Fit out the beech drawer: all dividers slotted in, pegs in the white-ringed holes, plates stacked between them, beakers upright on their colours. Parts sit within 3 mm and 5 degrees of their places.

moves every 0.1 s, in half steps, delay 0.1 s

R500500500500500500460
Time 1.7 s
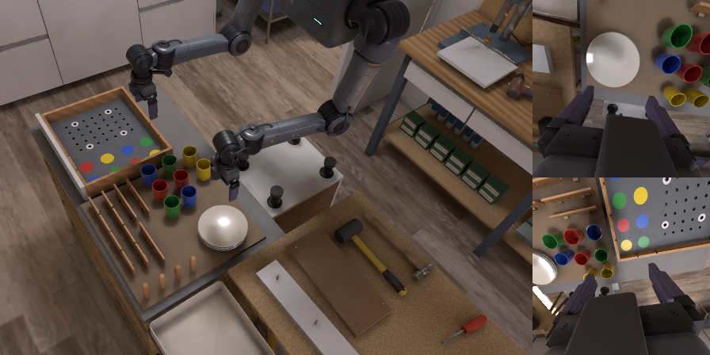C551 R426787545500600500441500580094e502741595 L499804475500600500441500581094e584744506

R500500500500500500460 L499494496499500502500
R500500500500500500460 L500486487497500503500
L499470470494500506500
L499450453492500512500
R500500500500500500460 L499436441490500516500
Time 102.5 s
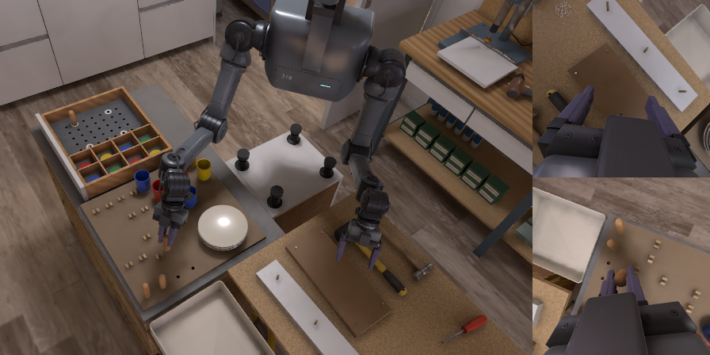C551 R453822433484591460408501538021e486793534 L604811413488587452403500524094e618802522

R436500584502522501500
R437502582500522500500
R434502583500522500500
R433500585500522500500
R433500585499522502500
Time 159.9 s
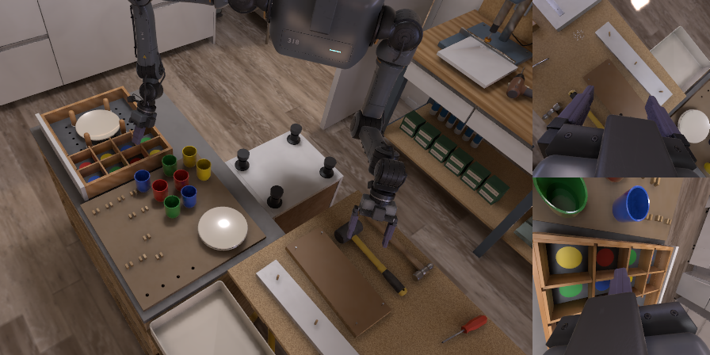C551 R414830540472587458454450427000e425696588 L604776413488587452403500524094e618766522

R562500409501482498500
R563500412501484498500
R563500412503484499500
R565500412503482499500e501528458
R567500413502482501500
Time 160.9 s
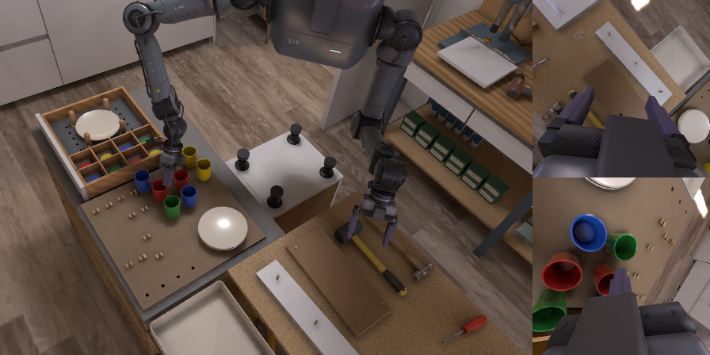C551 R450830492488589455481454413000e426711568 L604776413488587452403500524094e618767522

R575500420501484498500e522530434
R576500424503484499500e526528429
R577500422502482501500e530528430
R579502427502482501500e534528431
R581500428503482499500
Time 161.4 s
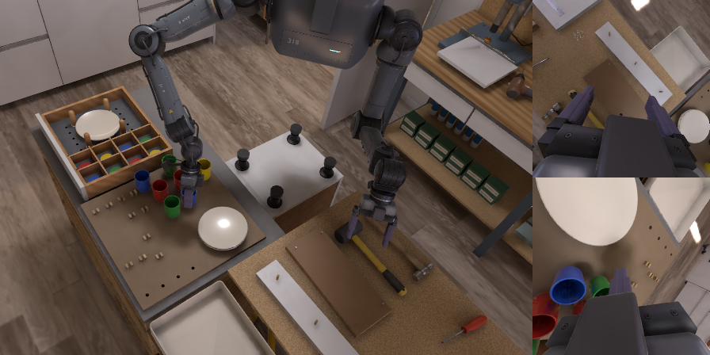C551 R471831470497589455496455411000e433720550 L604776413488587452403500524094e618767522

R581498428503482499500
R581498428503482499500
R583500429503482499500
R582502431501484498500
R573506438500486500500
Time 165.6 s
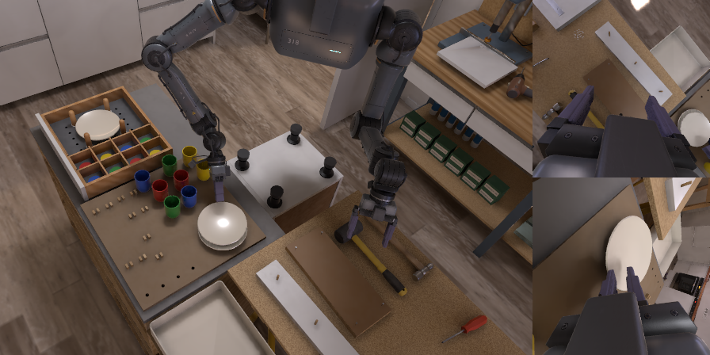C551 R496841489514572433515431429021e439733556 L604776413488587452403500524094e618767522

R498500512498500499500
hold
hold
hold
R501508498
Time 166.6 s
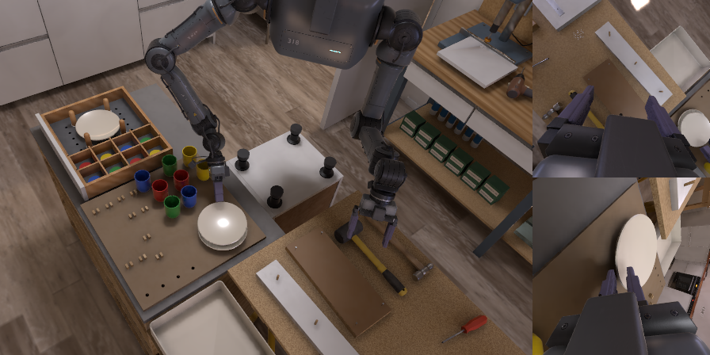C551 R495846491514571431514429431021e442737556 L604776413488587452403500524094e618767522

R504518482
R503514486
hold
hold
R499500502499500502479
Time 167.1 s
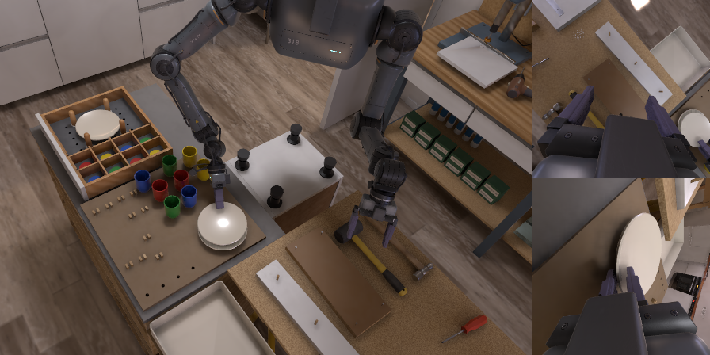C551 R496851487514571431514429431021e445741554 L604776413488587452403500524094e618767522

hold
hold
hold
hold
hold
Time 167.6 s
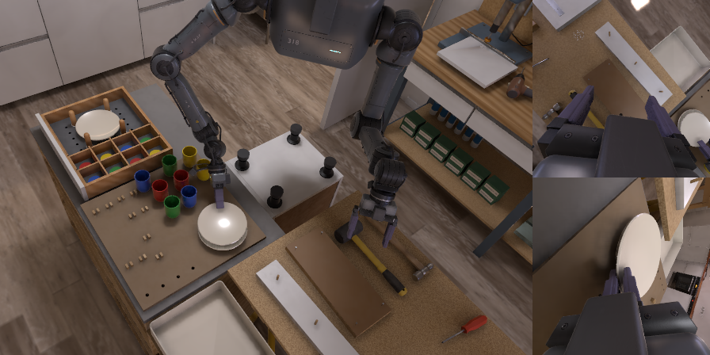C551 R496851487514570430514429431012e446741554 L604776413488587452403500524094e618767522

hold
hold
R501490498
R501476492
R503460486
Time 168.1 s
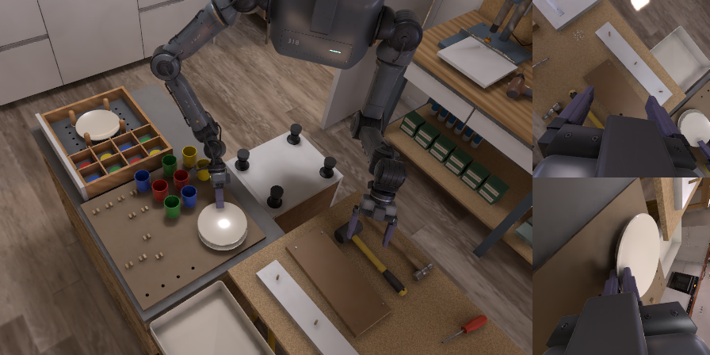C551 R496850486514570430514428432011e445740554 L604776413488587452403500524094e618767522

R504448480e476466490
R504440480
R504434482
R501424492
R490414499498502499500
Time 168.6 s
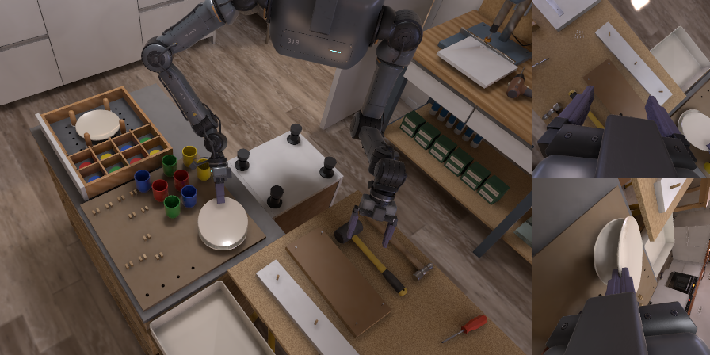C551 R497836483513571431514429431005e439732554 L604776413488587452403500524094e618767522

R465428518498508499500
R442450533496512499500
R421474545494516500500
R413494553496518501500e483470545
R409504556496520501500
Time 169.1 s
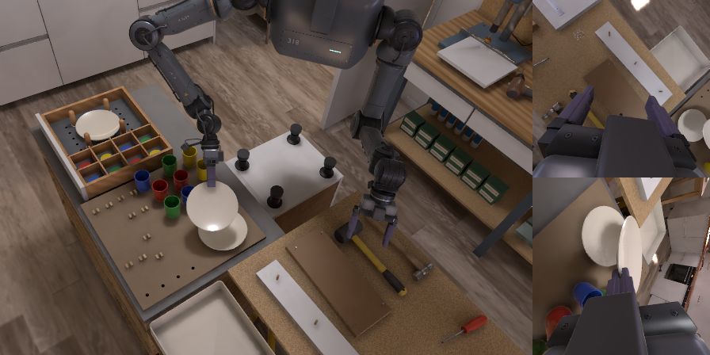C551 R485820489507570429508428431005e430720565 L604776413488587452403500524094e618767522

R408504555495520503500
R410504561495520503500
R411502563495520503500
R411504563496520501500
R413504564496520501500
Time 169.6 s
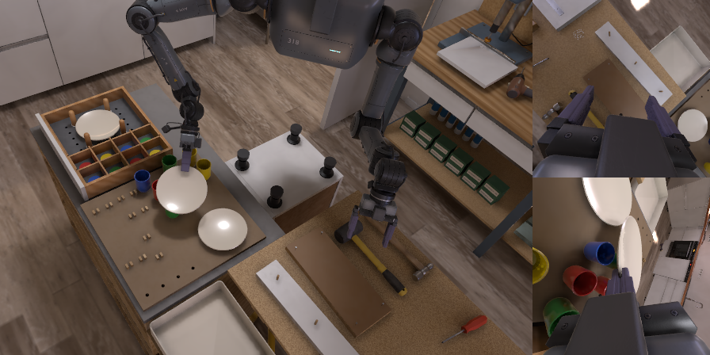C551 R461821506493567427497426433005e427712576 L604776413488587452403500524094e618767522

R415502566495522503500
R416502567495522503500
R418504569495522503500
R417504571495520503500e501496511
R421502573495520503500e501498509
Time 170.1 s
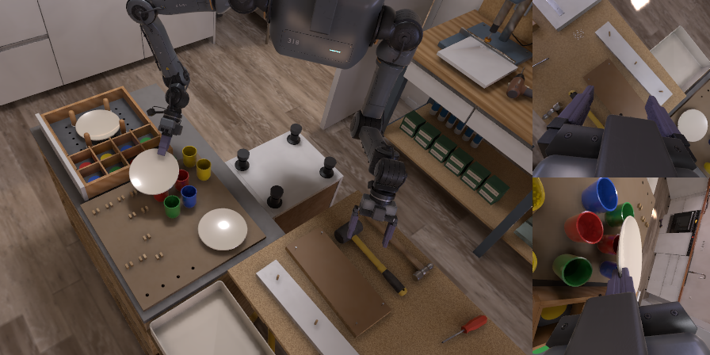C551 R438822524477565427484424437005e426709584 L604776413488587452403500524094e618767522

R421502573495522503500e503502511
R423504578496522501500e503504511
R425502578495522503500
R425502578495522503500
R426504581495522503500
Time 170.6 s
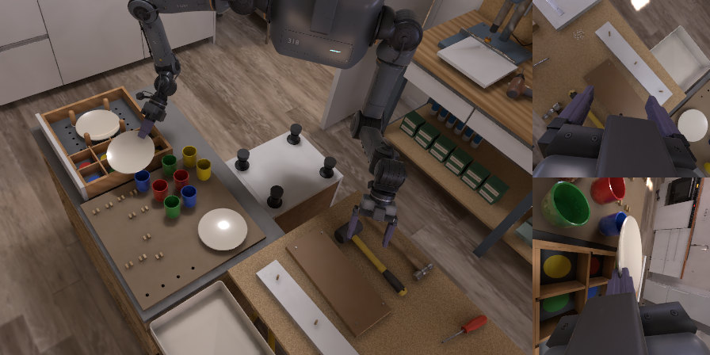C551 R416823545462562431473421445005e427709587 L604776413488587452403500524094e618767522

R428502581495522503500
R432502583497524503500
R432504585497524503500
R433504587495522503500
R437502588495522503500
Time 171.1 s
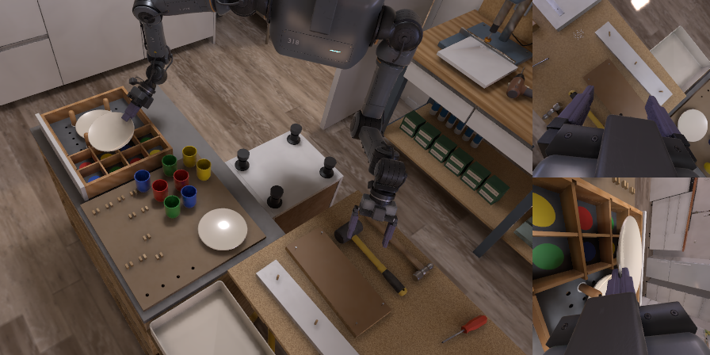C551 R397825569447559439463419454005e429713590 L604776413488587452403500524094e618767522

R438502589495524503500
R446502579497522503500
R456502568497516503500
R470500547497512503500
R482500528499508502500
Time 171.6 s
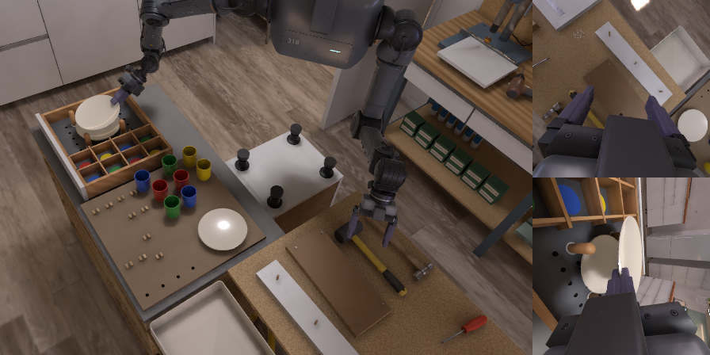C551 R382825591435556448456417465005e434720596 L604776413488587452403500524094e618767522

R490500511
hold
hold
R500498500499500504500
hold
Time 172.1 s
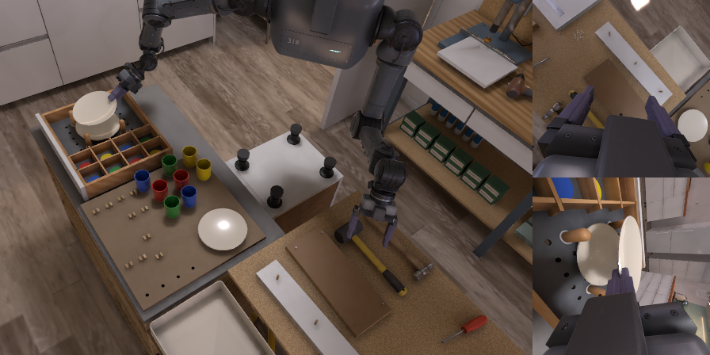C551 R379826595433556451455417467005e434721597 L604776413488587452403500524094e618767522

R500498500497500501500
hold
hold
R500512500
R498526499
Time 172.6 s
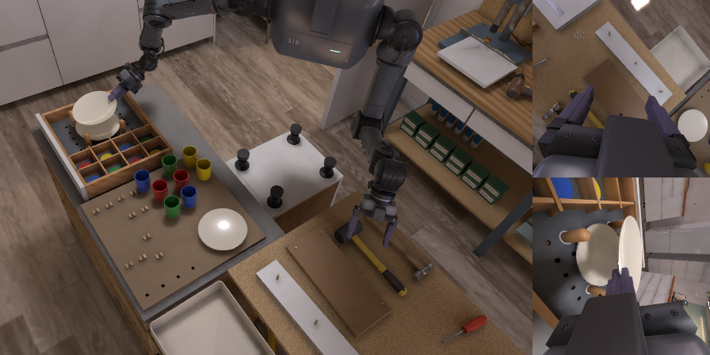C551 R379826595433555450456417467005e435721597 L604776413488587452403500524094e618767522

R500542500
R498550499
R498550499
R498544499501500503500
R496532499
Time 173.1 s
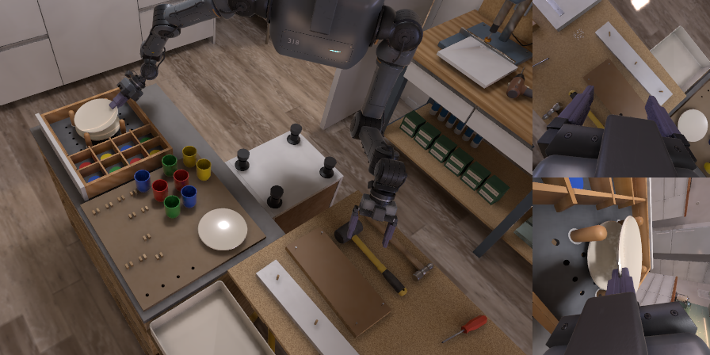C551 R379837594433555450456417467005e442733599 L604776413488587452403500524094e618767522

R496522499
R494514498
R496512499500500500510
hold
R500502500
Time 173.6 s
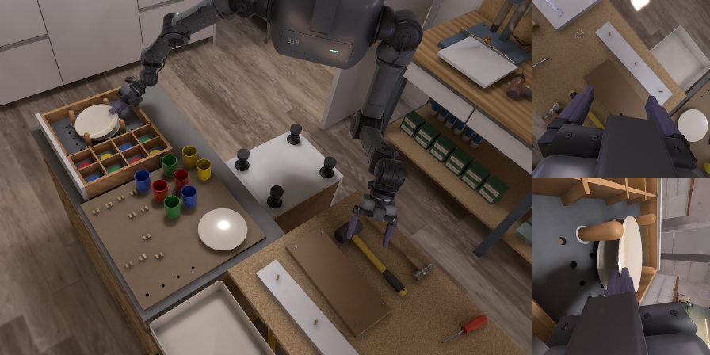C551 R378844594433556451456417467005e449740600 L604776413488587452403500524094e618767522

hold
hold
hold
R500500500501500498500
R502506501504500493500
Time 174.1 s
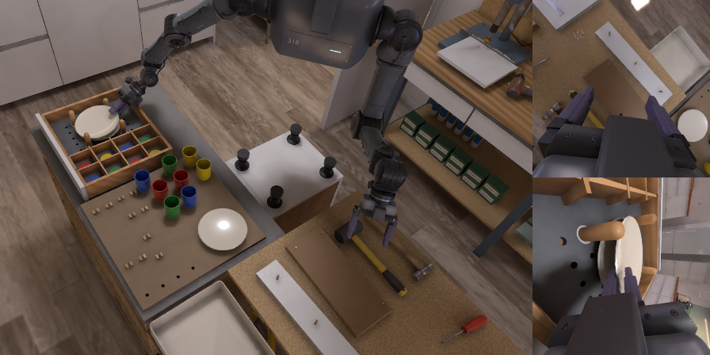C551 R378844594433555451456417467015e450741600 L604776413488587452403500524094e618767522

R503510503509500486500
R503510505512500483500
R504508506515500482500
R507508504515500482500
R507506504513500481500
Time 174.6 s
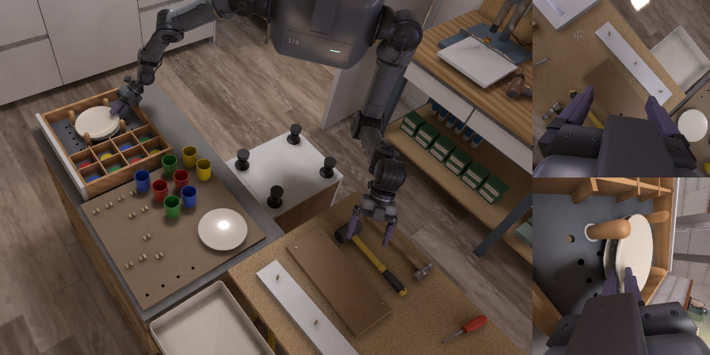C551 R379847595440567456446426460015e443734597 L604776413488587452403500524094e618767522

R509506505513500481500
R507506504515500482500
R505506504515500482500
R503504505512500483500
R504500506508500490500
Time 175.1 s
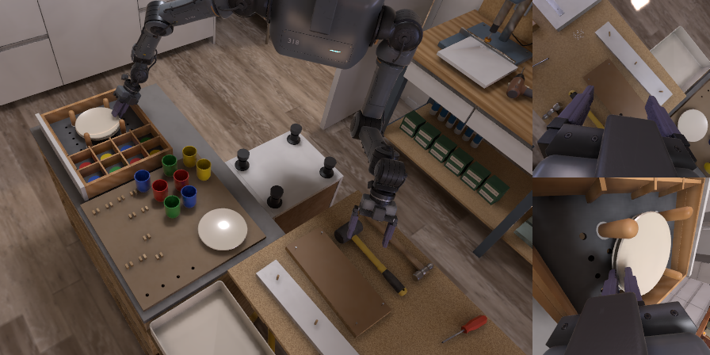C551 R381849596454582466434442451015e436725593 L604776413488587452403500524094e618767522

R507492504
R510484508
R510480508
R507486504
hold
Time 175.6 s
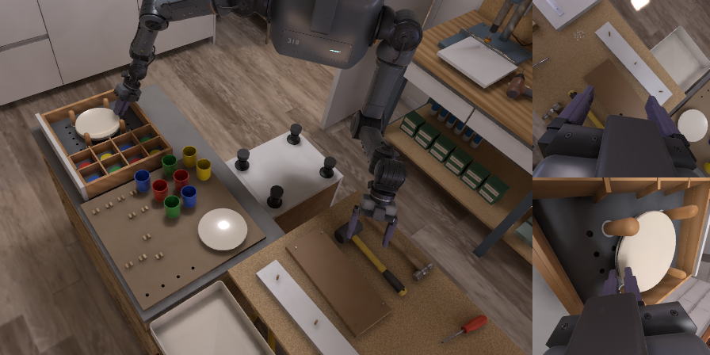C551 R383846598457585469432447450015e433720593 L604776413488587452403500524094e618767522

hold
hold
R500486500
R500470500
R502446494
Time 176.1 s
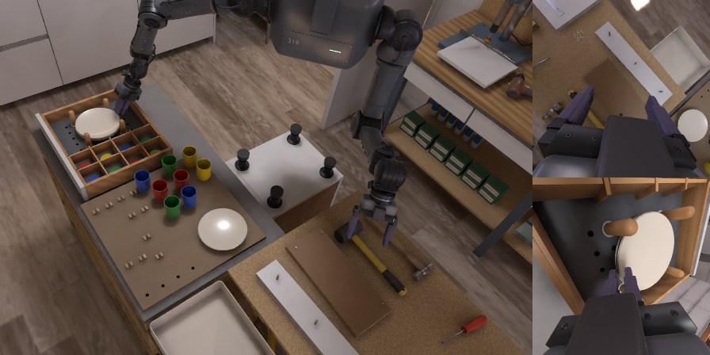C551 R384844598457585468432447450015e432718593 L604776413488587452403500524094e618767522

R512432483500498500506
R531444458497494501500
R552468433496492501500
R565486419495492503500
R568496415497492503500
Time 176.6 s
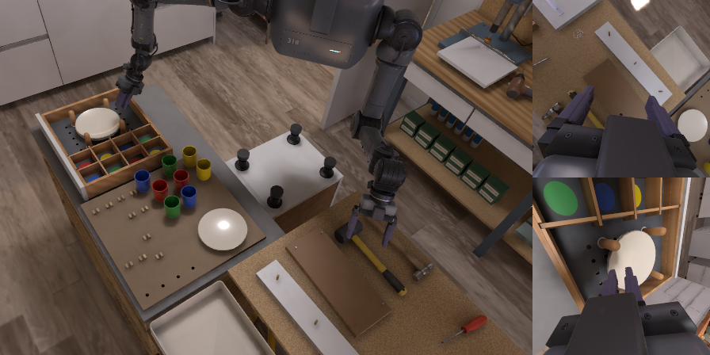C551 R390831589458584466434446448021e426700593 L604776413488587452403500524094e618767522

R572500419497490503500
R572500419497490503500
R573500421497492503500
R575500422496492501500
R577500422496492501500
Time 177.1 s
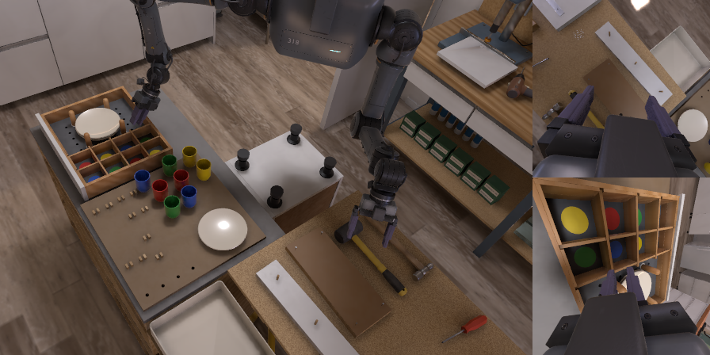C551 R409830566458581460440442445021e426699591 L604776413488587452403500524094e618767522

R578500425497490503500e502528482
R580500426497490503500e503534478
R579498427495492503500e505536479
R582500432495492503500
R584500431497492503500
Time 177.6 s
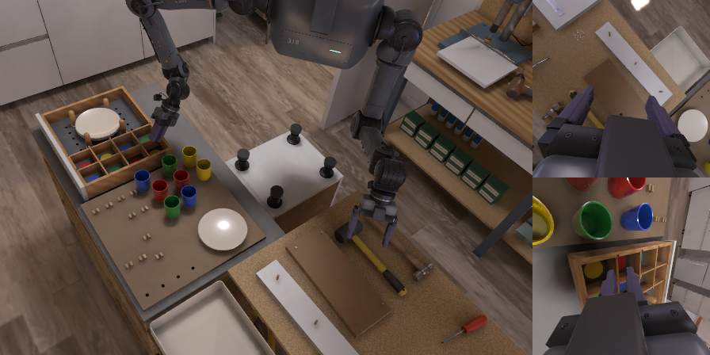C551 R431830546459579454446439442021e426706587 L604776413488587451403500524094e618767522

R586500432497492503500
R585500434497492503500
R587500436497492501500
R589498437496492501500e526562460
R588500439495492503500e532566454
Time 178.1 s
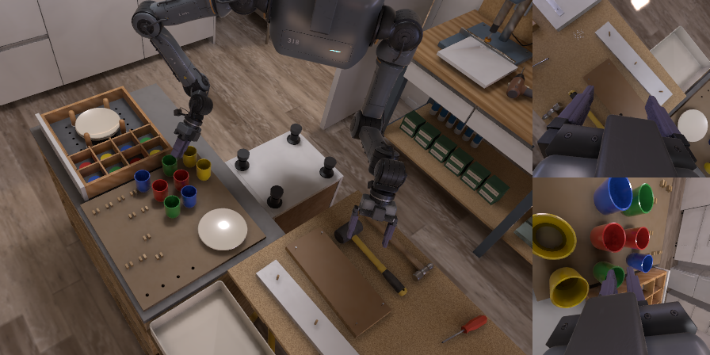C551 R454830527461577449452436440021e430721579 L604776413488587452403500524094e618767522

R590500439497492503500
R591500442497494503500
R591500442497494503500
R592500445497492503500
R592498446497492503500e564560448
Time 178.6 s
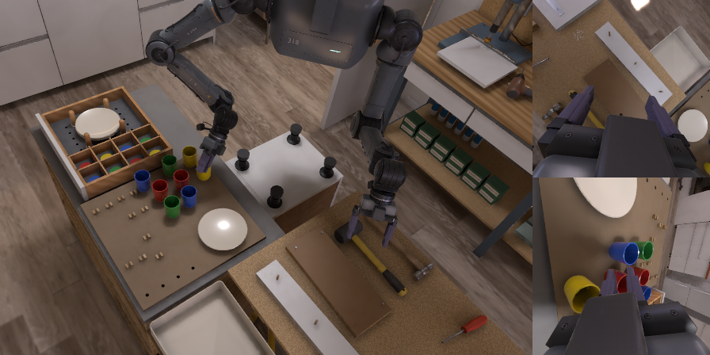C551 R479829510463574444458433439021e442739567 L604776413488587452403500524094e618767522

R596498448497492503500e572560456
R596500446497494503500e581564485
R594510451497494501500e587564510
R587520455497494501500e586556520
R560542467497496501500e571542522
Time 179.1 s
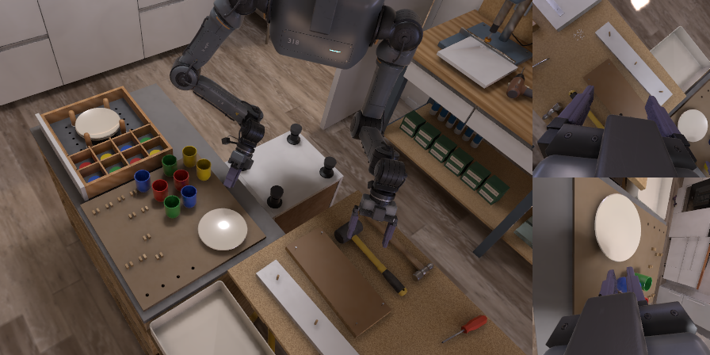C551 R505830495465572440464430438021e463756560 L604776413488587452403500524094e618767522

R533562484497496501500e548524514
R512558496
R503540499
R498524499
R500514500
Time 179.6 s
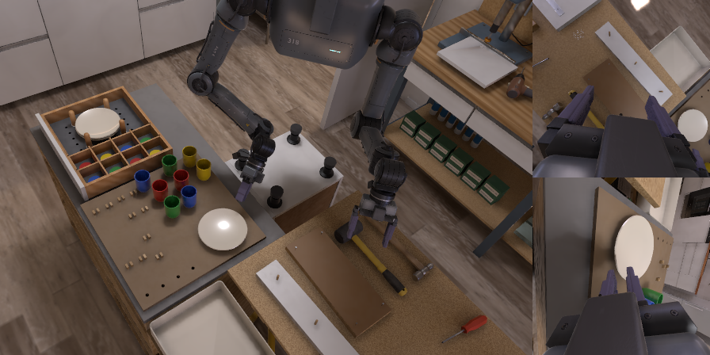C551 R514843490466570438467429438021e475763563 L604776413488587452403500524094e618767522

hold
hold
hold
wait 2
R496508494
R490518486
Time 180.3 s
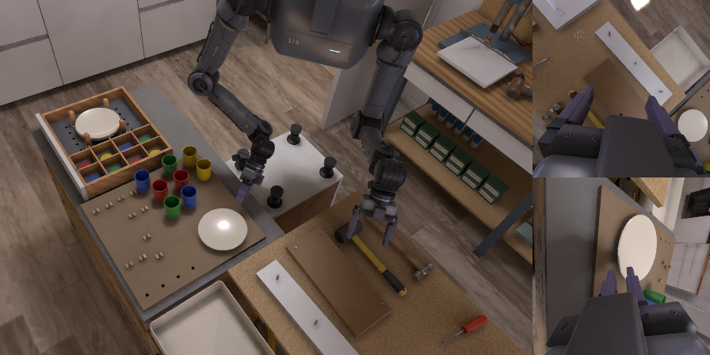C551 R514845490466571438467429438021e476763564 L604776413488587452403500524094e618767522

R485526476502502501500
R482532471
R484530472
R487526477
R491520482
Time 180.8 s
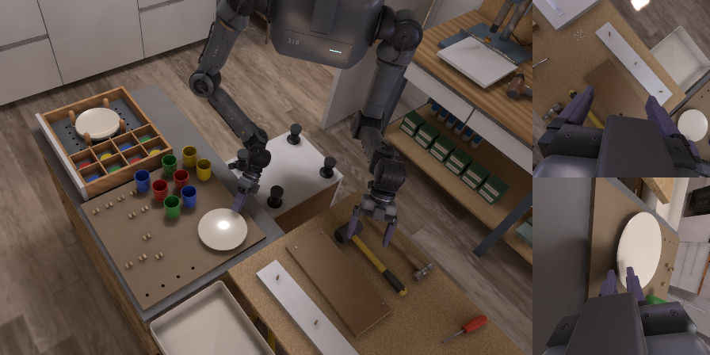C551 R510852484466571438466429438021e477764562 L604776413488587452403500524094e618767522

R494516485
R494510492
hold
R497502497500500500480
hold
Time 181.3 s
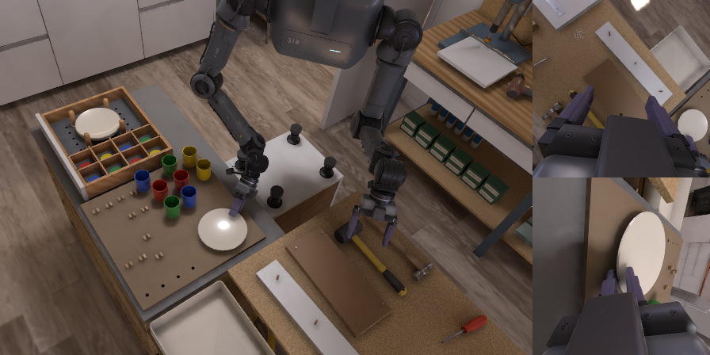C551 R509855482466571438466430438020e479764561 L604776413488587452403500524094e618767522

hold
hold
hold
hold
hold
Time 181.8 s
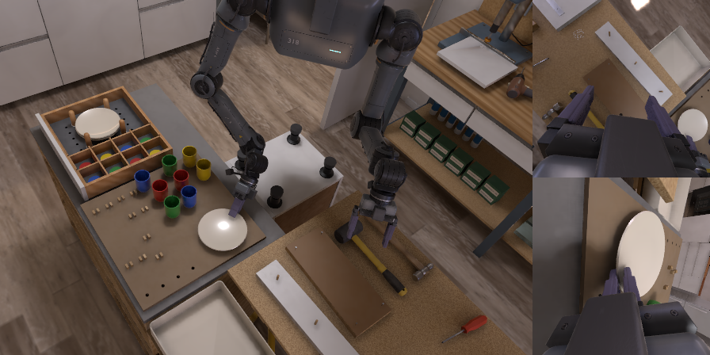C551 R509855481466571438466429438012e479764561 L604776413488587452403500524094e618767522

hold
R499488497
R496474492
R494458487
R491446482
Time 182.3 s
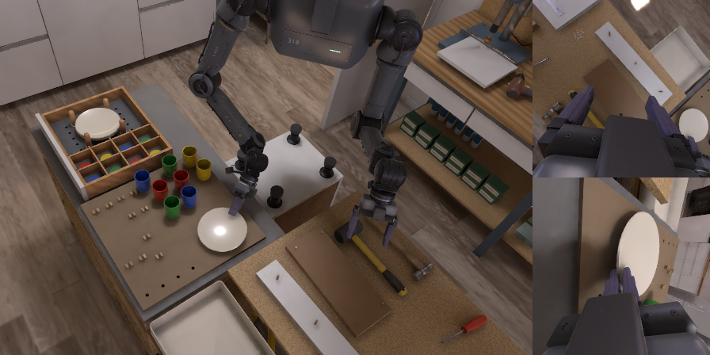C551 R508851480466571438466429438010e477763561 L604776413488587452403500524094e618767522

R491438482e461482489
R494432487
R497422495
R496412501
R480416508
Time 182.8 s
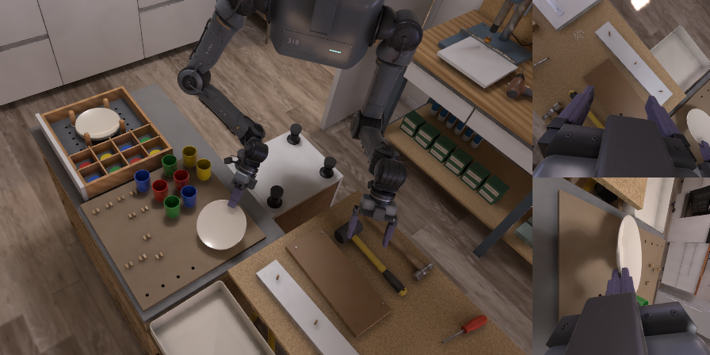C551 R507832478466571439466430437005e468759559 L604776413488587452403500524094e618767522

R459430520497502501500
R433458537495506503500
R415486552494508504500e441462537
R405500557494508504500e439456545
R406502555495508503500e442454548
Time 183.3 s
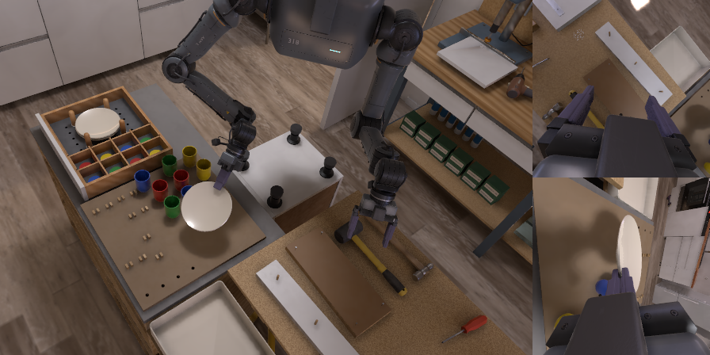C551 R491820487463570439464428440005e454751563 L604776413488587452403500524094e618767522

R408504555497508503500e446452547
R409504558496508505500e451450545
R408504560494508504500
R409504562494508504500
R411502565496508505500
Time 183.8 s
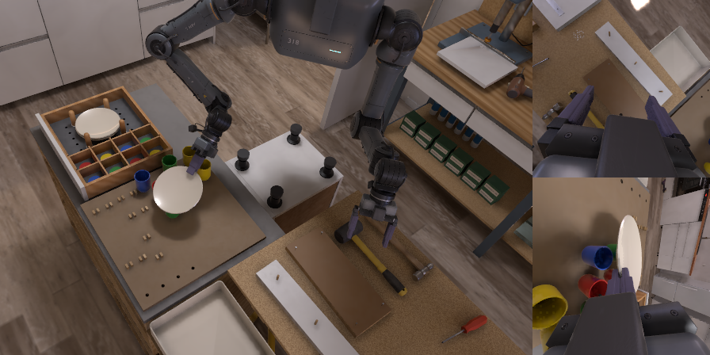C551 R466821504456567439462425445005e440737576 L604776413488587452403500524094e618767522

R413502566497508503500
R415504566497508503500
R414504568496508505500
R418504569496508505500
R417502571497508503500
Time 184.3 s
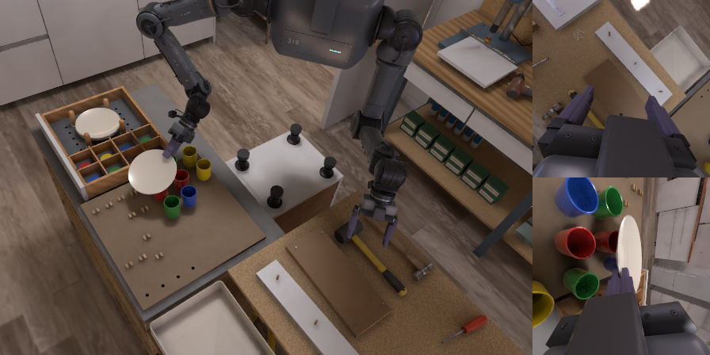C551 R442823523450564441461423450005e433723586 L604776413488587452403500524094e618767522

R418502574497508503500
R420502576494508504500
R422504575494508504500
R424504576496508505500
R423502578496510505500e496486505
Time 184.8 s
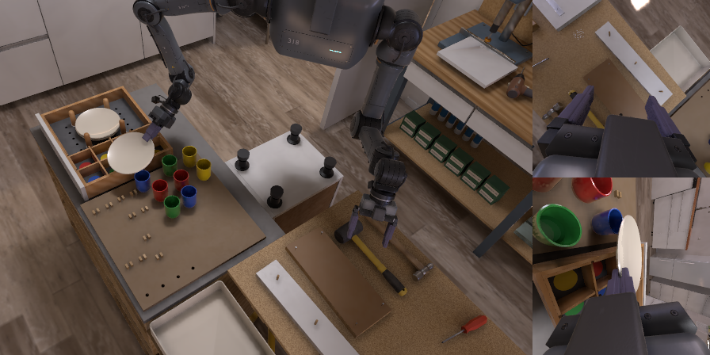C551 R420824543445561443459420456005e430714591 L604776413488587452403500524094e618767522

R426502581497510503500
R426502581496508505500
R429504586496508505500
R432504585496508505500
R433502585497508503500
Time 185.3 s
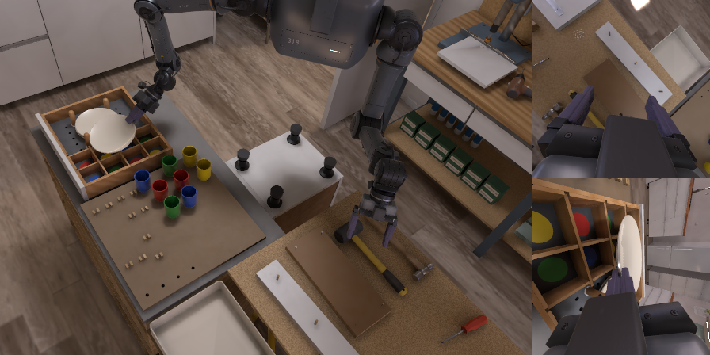C551 R400825566438557446458418461005e430713594 L604776413488587452403500524094e618767522

R436502584497508503500
R437502582496510505500
R445502575496508505500
R456502563497506503500
R467500548497506503500
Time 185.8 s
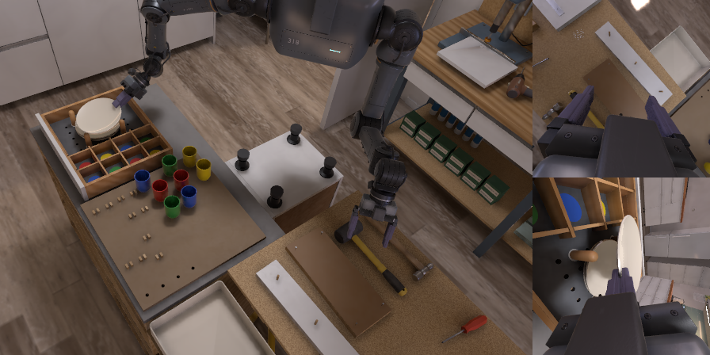C551 R384826588434554449457416466005e434718599 L604776413488587452403500524094e618767522

R477500532
R487500519
R492498512
hold
hold
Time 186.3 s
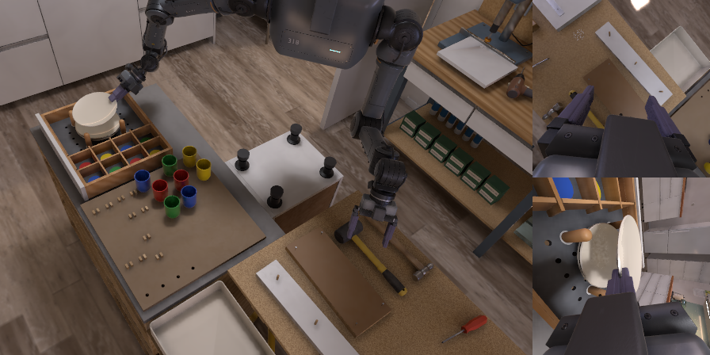C551 R380826595432554450457416468005e437721602 L604776413488587452403500524094e618767522

hold
hold
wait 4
R498510499
R497522501
R502534501497502503500
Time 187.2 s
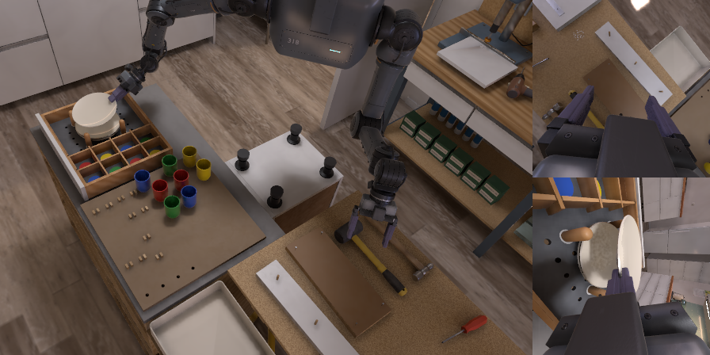C551 R379828595432554450457416468005e437722602 L604776413488587452403500524094e618767522

R499544502
R499544502497500501500
R498534499
R496524499
R494518498
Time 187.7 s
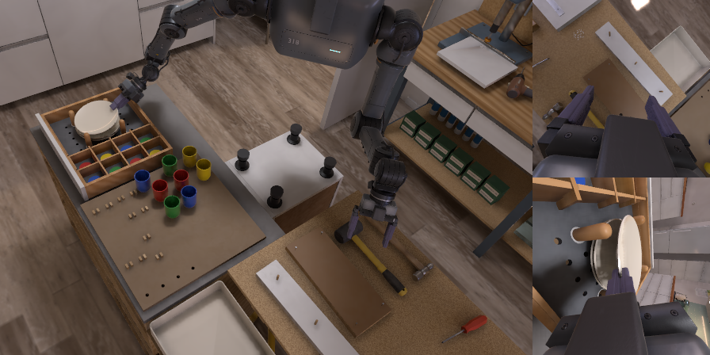C551 R379839595432553449457415469005e447735604 L604776413488587452403500524094e618767522

R496512499
R498510499500500500510
R499504497
R499502497
hold
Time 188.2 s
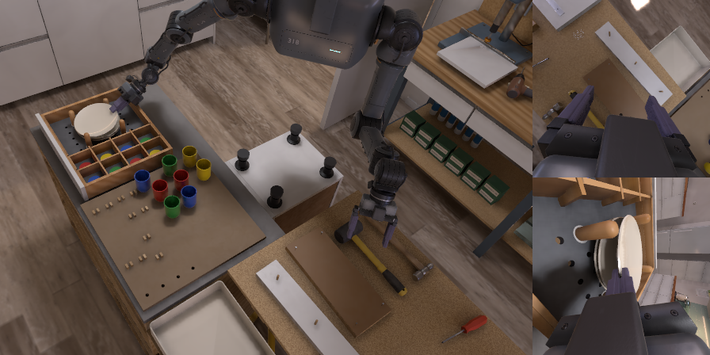C551 R378842595432553449457415469005e452740605 L604776413488587452403500524094e618767522

R500500500
hold
R499500502
R501504503506500494500
R503508503513500485500
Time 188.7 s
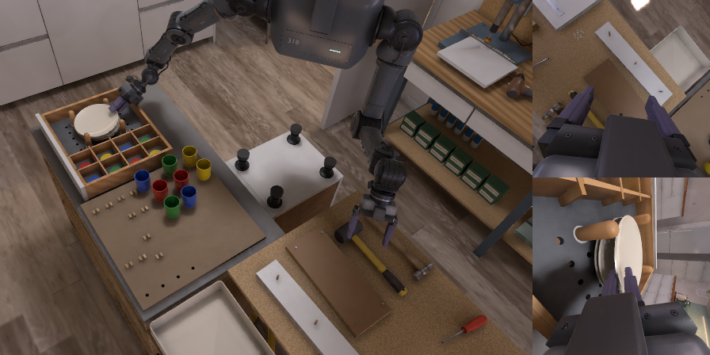C551 R379842595432553450457415469015e453741605 L604776413488587452403500524094e618767522

R501506503515500482500
R503508503515500480500e453456476
R507510504515500480500
R505506504515500482500
R505506504515500482500
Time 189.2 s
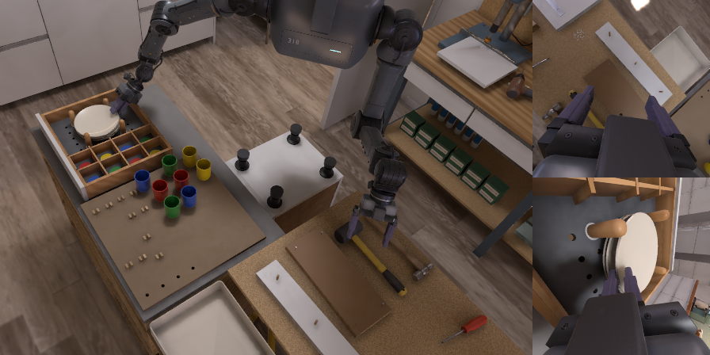C551 R380845596443571458443429458015e441729600 L604776413488587451403500524094e618766522

R505506504515500480500
R505506504513500479500
R503504503513500481500
R505500504
R507492504503500497500
